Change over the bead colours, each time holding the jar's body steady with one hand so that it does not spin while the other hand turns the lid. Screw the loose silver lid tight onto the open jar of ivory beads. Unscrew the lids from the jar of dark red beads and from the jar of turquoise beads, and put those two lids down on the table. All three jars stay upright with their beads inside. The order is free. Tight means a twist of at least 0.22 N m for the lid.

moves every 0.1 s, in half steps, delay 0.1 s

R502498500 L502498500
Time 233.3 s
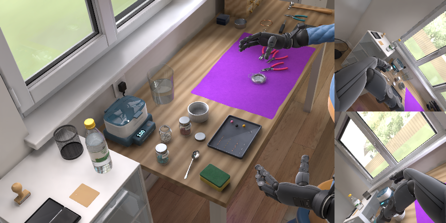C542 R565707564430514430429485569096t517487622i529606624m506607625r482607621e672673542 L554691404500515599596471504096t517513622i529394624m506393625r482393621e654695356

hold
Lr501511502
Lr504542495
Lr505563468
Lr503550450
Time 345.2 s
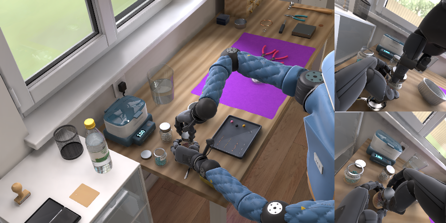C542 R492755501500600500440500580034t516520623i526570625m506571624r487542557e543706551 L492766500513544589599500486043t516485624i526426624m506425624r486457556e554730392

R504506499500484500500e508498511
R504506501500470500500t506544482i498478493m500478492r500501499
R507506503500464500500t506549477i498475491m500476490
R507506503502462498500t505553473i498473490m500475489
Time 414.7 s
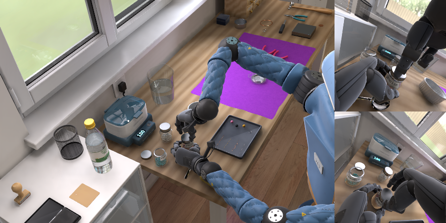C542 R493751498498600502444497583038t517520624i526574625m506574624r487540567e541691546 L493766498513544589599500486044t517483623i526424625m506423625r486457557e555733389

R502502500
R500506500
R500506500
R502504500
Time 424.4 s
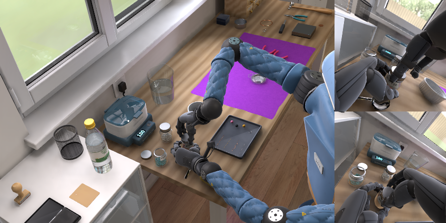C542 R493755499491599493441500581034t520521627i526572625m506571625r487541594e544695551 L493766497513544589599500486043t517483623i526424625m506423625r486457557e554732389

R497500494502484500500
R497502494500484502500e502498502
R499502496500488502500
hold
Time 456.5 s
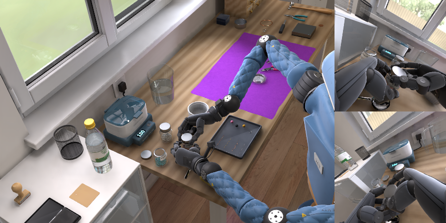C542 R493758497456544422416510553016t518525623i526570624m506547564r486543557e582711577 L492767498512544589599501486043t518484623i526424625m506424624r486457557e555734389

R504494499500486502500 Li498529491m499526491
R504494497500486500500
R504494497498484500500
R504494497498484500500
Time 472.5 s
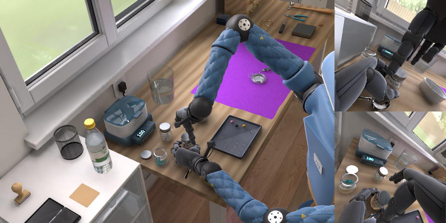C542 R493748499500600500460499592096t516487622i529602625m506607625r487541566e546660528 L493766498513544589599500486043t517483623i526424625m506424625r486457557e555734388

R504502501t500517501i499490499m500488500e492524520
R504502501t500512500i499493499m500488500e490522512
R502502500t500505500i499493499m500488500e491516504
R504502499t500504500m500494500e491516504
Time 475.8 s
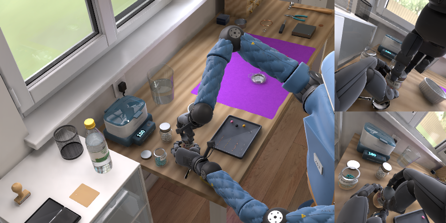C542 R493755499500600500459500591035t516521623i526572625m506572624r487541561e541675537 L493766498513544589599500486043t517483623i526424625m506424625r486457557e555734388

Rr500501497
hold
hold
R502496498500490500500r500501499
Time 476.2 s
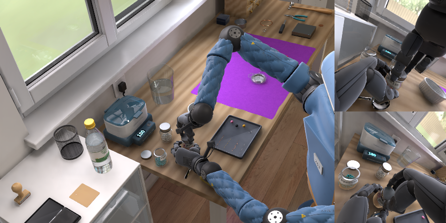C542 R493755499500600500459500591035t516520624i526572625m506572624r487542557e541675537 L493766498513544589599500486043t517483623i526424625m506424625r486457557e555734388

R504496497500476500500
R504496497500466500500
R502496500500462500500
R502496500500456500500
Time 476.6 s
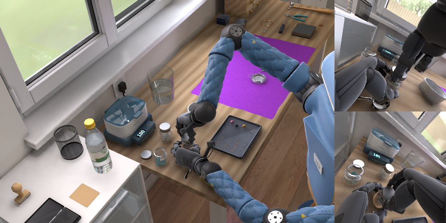C542 R493755499500600500445500584035t517520624i526573625m506572624r486543556e543674540 L493766497513544589599500486043t517483623i526424625m506424625r486457557e555734388

R504496499500456500500
R504496497500472500500
hold
hold
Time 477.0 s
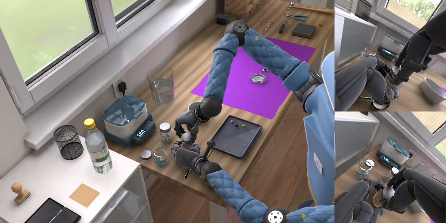C542 R493755499500600500424500565035t517520624i526573625m506572624r486543556e547675546 L493766498513544589599500486043t517483623i526424625m506424625r486457557e555734388

Rt503529491i499484496
Rt504533489i499482495m500486495
hold
R502498500498486500500t503529491i499484496m500487496
R502496500498464500500t503526492i499485496m500489496
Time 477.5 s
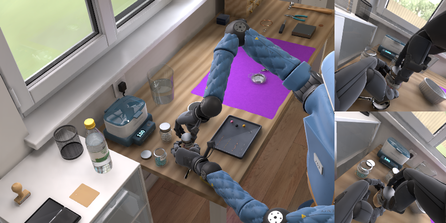C542 R493755499500600500423500563035t517521623i526573625m506572624r486543556e547675546 L493766497513544589599500486043t517483623i526424625m506424625r486457557e555734388

R504496499500440500500t502522494i499487497m500491497
R504496497500420500500t502519496i499489498m500492498e547540566
R504496499500412500500
R504498499500416500500t502522495i499487497m500490497
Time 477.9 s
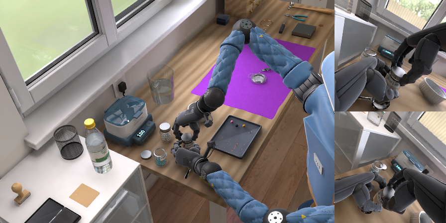C542 R493755499500600500402500518035t517521623i526573625m506572624r486543556e555680557 L493766497512544589599500486043t517483623i526424625m506424625r486457557e555734388

R504498499500422500500t502523494i499486497e537526536
R504498499500430500500
R504498499498436500500
R504498499500438500500
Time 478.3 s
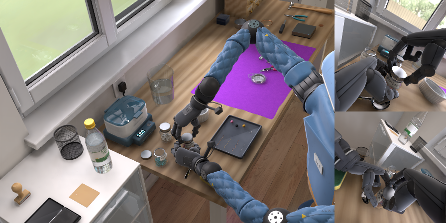C542 R493755499500600500407500462035t517521623i526573625m506572624r486543556e564687566 L493766497512544589599500486043t516483623i526424625m506424625r486457557e555734388

R504498499500440500500t502520495i499487497m500490497
R504498497500442500500t503522495i499486497m500489497
R504498497500442502500
R504498499500440502500
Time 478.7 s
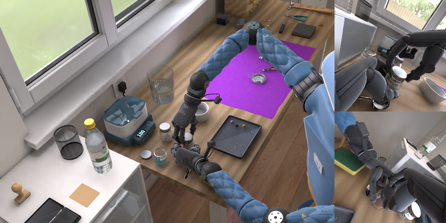C542 R493755499500600500433500426035t516521623i526573625m506572625r486543556e565689567 L493766498512544589599501486043t516483623i526424625m506424625r486457557e555734388

R504498499500436500500t503523494
R504498499500432500500
R506498499500424500500
R506498499500416500500
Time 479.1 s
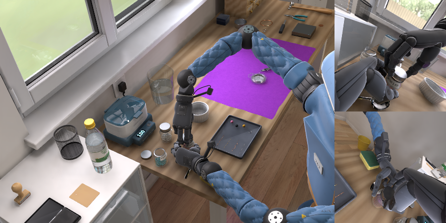C542 R493755499500600500477500403035t517521623i526573625m506572625r486543556e560691565 L493766498512544589599500486043t516483623i526424625m506424625r486457557e555734388

R504496497498438500500
hold
hold
hold
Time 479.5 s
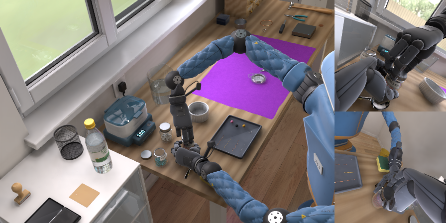C542 R493755499500600499512499401035t517520623i526573625m506572625r486543556e552691559 L493766498513544589599500486043t516483623i526424625m506424625r486457557e555734388

Rt502520496i499489498m500492497
Rt501508499i500495499m500496499
Rt500499500i500501500m500501500
Rt500499500
Rt500499500i500502500m500502500
R504498499t500499500i500502500m500502500
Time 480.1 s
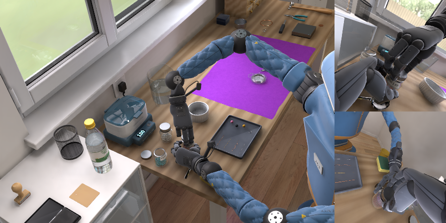C542 R493755499500600499512499401039t516518624i526574625m506573625r486543556e552691559 L493766498512544589599500486043t516483623i526424625m506424625r486457557e555734388

Rt500497500i500504500m500505500r500500501
Rt501491500i501509500m500511500r500499505
Rt501493500m500508500 Li499529491m499528489
Rr500499505
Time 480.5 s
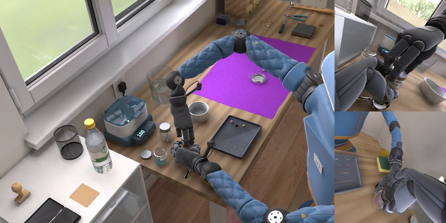C542 R494755499500600499512499401048t516514624i526579625m506579625r487542558e552691559 L493766498513544589599500486043t516483623i526424625m506424625r486457557e555734388

Rt500499500i500501500r500499505
Rr500499505
hold
hold
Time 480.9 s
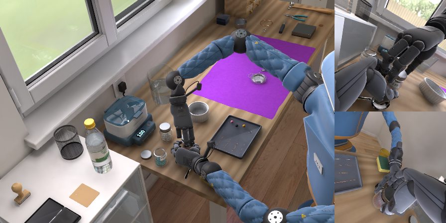C542 R493755499500600499512499401057t517510624i527584625m506583625r487541565e552691559 L493766498513544589599500486043t516483623i526424625m506424625r486457557e555734388

hold
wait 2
R502494500500518500500
R502492500502542500500
R504494499502560500500
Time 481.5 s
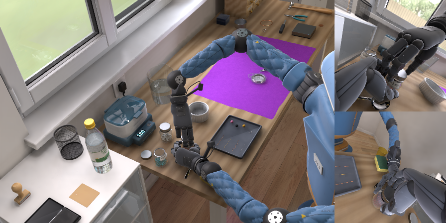C542 R493755499500600499502499400057t517510624i527583625m506583625r487540566e553691560 L493766498513544589599500486043t516483623i526424625m506424625r486457557e555734388

R504496497500572500500
R502496498500572500500
R502494498500566500500
R504496497500560500500
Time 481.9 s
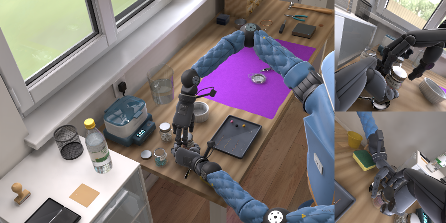C542 R493754499500600500452500412057t517510624i527583625m506583625r487540566e562690566 L493766498513544589599500486043t516483623i526424625m506424625r486457557e555734388

R504496497498558500500
R504496497500556500500e504464491
R504496497500554500500e498470488
R502496498500556500500e493498495
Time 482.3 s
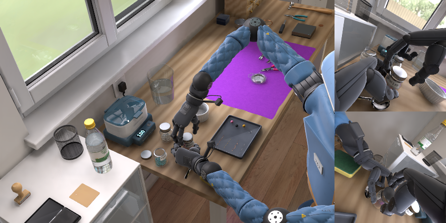C542 R493754499500600500419500441057t517510624i527583625m506583625r487540566e566684566 L493766498513544589599500486043t516483623i526424625m506424625r486457557e555734388

R502498500500562500500e485520499
R502498500500570500500e474524493
R500496500500576500500e461508477
R500496498500584500500e447482455
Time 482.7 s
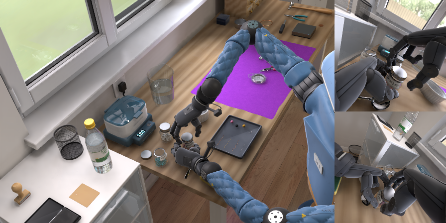C542 R493754499500600499401500487057t517510624i527583625m506583625r487540566e563687566 L493766498513544589599500486043t516483623i526424625m506424625r486457557e555734388

R502496498500592500500
R502494498502594500500
R502494498502592500500e436466421
R502496500500592500500
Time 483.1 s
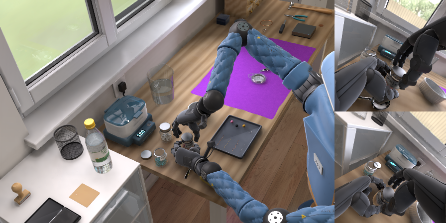C542 R493754499500600500415500553057t517510624i527583625m506583625r487540566e551680554 L493766497513544589599500486043t516483623i526424625m506424625r486457557e555734388

R502498500500578500500
R502498498502542500500
hold
R502496500500502500500
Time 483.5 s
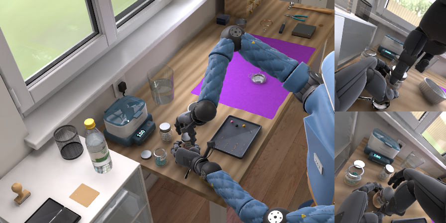C542 R493754499500600500447500585057t517510624i527583625m506583625r487540566e542677541 L493766498513544589599500486043t516483623i526424625m506424625r486457557e555734388

R502496500
hold
Rt500505500i500496500m500495500
Rt500510500i499490500m500490500
Rt500512500i499489500m500488500
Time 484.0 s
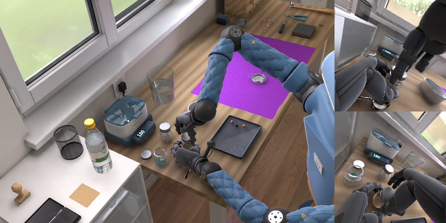C542 R493754499500600500447500585055t517510624i527583625m506582625r487540566e542677541 L493766498513544589599500486043t516483623i526424625m506424625r486457557e555734388

Rt500511500i499488500m500487500
Rt500498500i499494500m500494500
Rt500506499i500496499m500497498
Rt501518496i499493498m500494497r500500497
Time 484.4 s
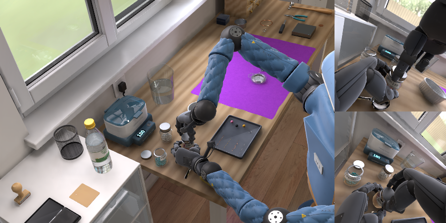C542 R493754499500600500447500585038t517517624i526572626m506571626r487540566e542677541 L493766497513544589599500486043t516483623i526424625m506424625r486457557e555734388

Rt502528493i499489497m500490496
Ri499488497m500489496r500500497
Rt503527493i499485496m500486495r500500497
Rr500500497
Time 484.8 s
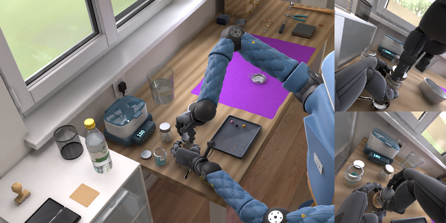C542 R493754499500600500447500585035t516520623i526572625m506571625r487540563e542677541 L493766497513544589599500486043t516483623i526424625m506424625r486457557e555734388

Rr500500497
Lt510444474i498529491
Rm500487496r500501497
hold
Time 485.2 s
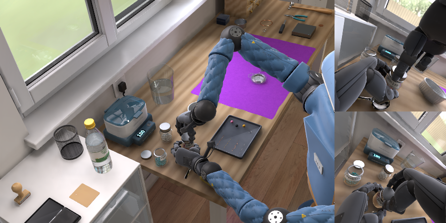C542 R493754499500600500447500585035t516519623i526572625m506571624r487540560e542677541 L493766497513544589599500486043t516483623i526424625m506424625r486457557e555734388

hold
R504496499500474500500r500501499
R504496499500444500500
R504496499500422500500
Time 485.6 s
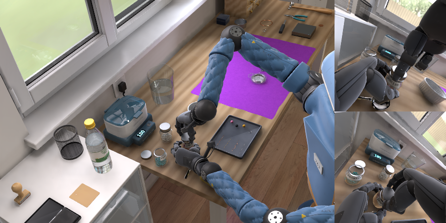C542 R493754499500600500441500581035t517519623i526572625m506571625r487542557e543677543 L493766497513544589599500486043t518484623i526424625m506424625r486457557e555734388

R504496499500406500500e554536577
R506496499500400500500
R506496499500400500500
R504494497498410502500
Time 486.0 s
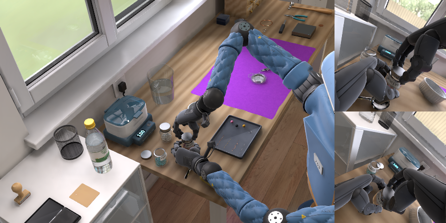C542 R493754499501600500404501527035t517520623i526572625m506571625r487542557e555683558 L493767498512544589599501486043t518484623i526424625m506424624r486457557e555735388

R504496497498420502500 Lt508444473i499529491m499527489
R504496497498426502500
R504494497498432500500
R504496499498436500500
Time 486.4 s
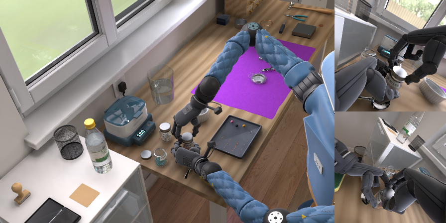C542 R493754499501600500406501465035t517520623i526572625m506571625r487542557e565690567 L493766498512544589599501486043t517484623i526425625m506424624r486457557e555735388

R504496499498438502500
R504496499500440502500
R504496499500440502500
R504496499500438500500
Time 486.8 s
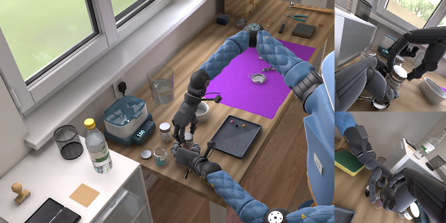C542 R493754499500600500433500426035t516520623i526572625m506571625r487542557e565692568 L493767498512544589599501486043t517484623i526425625m506424624r486457557e555735388

R504494499498448500500
R504492497498474500500
R504490499
R504488499
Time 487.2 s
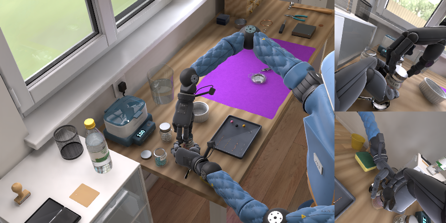C542 R493753499500600499462499407035t516520623i526572625m506571625r487542557e562692566 L493767498512544589599500486043t517484623i526424625m506424624r486457557e555734388

hold
R502494498
hold
hold
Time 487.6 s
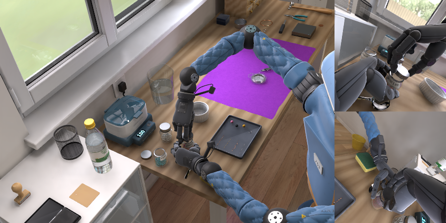C542 R493752499500600499462499407035t516520623i526572625m506571625r487542557e562692566 L493766497512544589599500486043t518484623i526424625m506424624r486457557e555734388

hold
R507478505500510500500 Lt503465490i500517496m499516495
R512464512502524500500 Lt500497500i500502500m500502500
R521472523502544500500 Lt500501500i500499500m500499500
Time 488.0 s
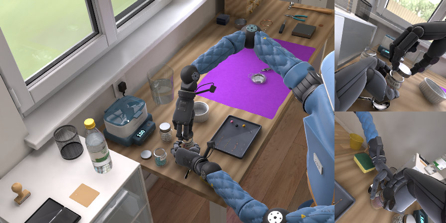C542 R494749500500600499457499410035t516520623i526572625m506571625r487542557e563692567 L493767498513544589599500486044t517484623i526424625m506424624r486457557e555734388

R528490529502562500500 Lt500501500i500498500m500499500
R531496533500572500500 Lt501500500i500498500m500498500
R531496533500576500500 Lt501501500i500498500m500498500
R529502533500576500500 Lt500507499i501493500m500492500r500501503
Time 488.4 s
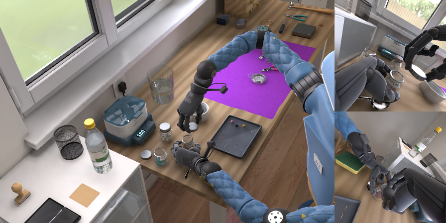C542 R500747507500600500420500440035t516520623i526572625m506571625r487542557e574698574 L493767498513544589599500486050t518487624i526422625m506422625r486457557e555734388

R529510535500578500500 Lt500510499i501488500m500488500r500502506
R526532528502562500500 L503490485t499507500i501491500r500503507
R515558515502534500500 L502480467t499502501i500497500m500497500r500501506
R507574505502514498500 L499474453i500502500m500502500
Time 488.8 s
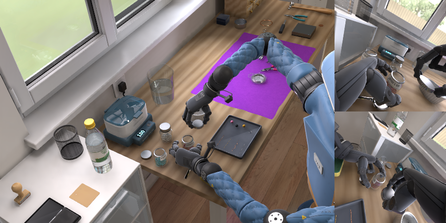C542 R505753513499600499401499485035t516520623i526572625m506571625r487542557e581708576 L492765496513544589599500486069t517496623i527411625m506410625r487460563e554734387

R504576501t504526493m500486495r500501499 L499472451t500498500r500500502
R504560499 L499460453
R504538499 L500442457r500500501e489458455
R504518499 L501426463r500500501e488448460
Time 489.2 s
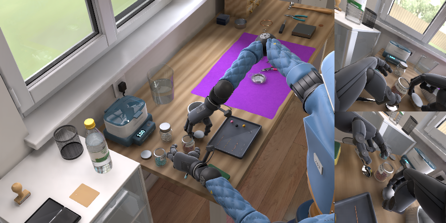C542 R505768513501600500401501489035t517520623i526572625m506571625r486543556e580709576 L491758485512544589599500486065t517494624i527413625m506413625r487460566e553732376

L502420467e489444463
L503426473e492448471
L502438477e496454478
L503458485
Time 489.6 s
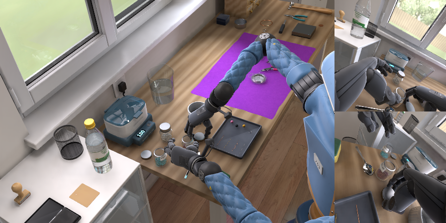C542 R505770513500600500401500489035t518520623i526572625m506571625r486543556e580709576 L490742479512544589599500486065t517494623i527413625m506413625r487460567e551721368

hold
hold
hold
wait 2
L502498500
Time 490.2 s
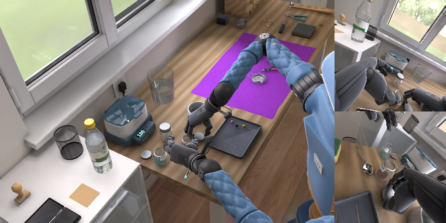C542 R505770513500600500401500489035t518520623i526572625m506571625r486543556e580709576 L490739477513544589599500486065t517494623i527413625m506413625r487460567e550717366

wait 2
Rt502524494i499487497m500488496
Rt501511498i500494499m500494498
Rt500499500i500501500m500501500
hold
Rt500499500i500502500m500502500
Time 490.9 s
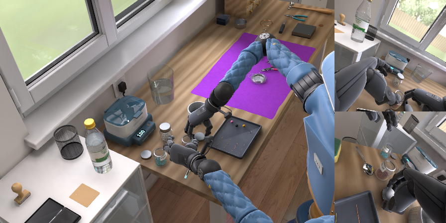C542 R505770513500600500401500489038t517517624i526573625m506571625r486543556e580709576 L490739477513544589599500486065t517494623i527413625m506413625r487460567e550717366

Rt500499500i500503500m500502500
Rt500497500i500504500m500504500
Rt500492500i501511500m500512500r500498504
Rt500492500i501514500m500516500r500497506
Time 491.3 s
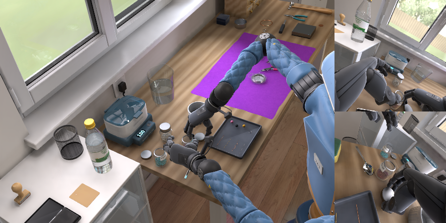C542 R505770513500600500401500489044t517515624i526576625m506575624r486543556e580709576 L490739478513544589599500486065t517494623i527413625m506413625r487460567e550717366

Ri501514500m500515500r500498507
Ri500504500m500510500r500499506
Ri500498500r500500504
Ri500495500m500502500
